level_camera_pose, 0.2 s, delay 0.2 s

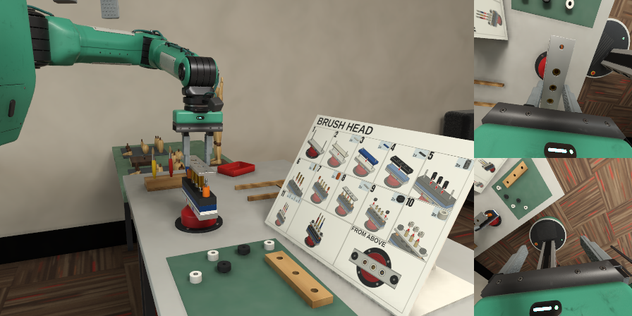R -162 -73 446, 0 100 0, -4 0 -100, 110. L -98 220 881, -4 100 -2, -94 -5 -35, 40. Base. Camera 381, 0 24 97, 100 1 0
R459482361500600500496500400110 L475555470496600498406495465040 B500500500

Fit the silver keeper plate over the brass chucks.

R460482361 L475556470499600499406499465030
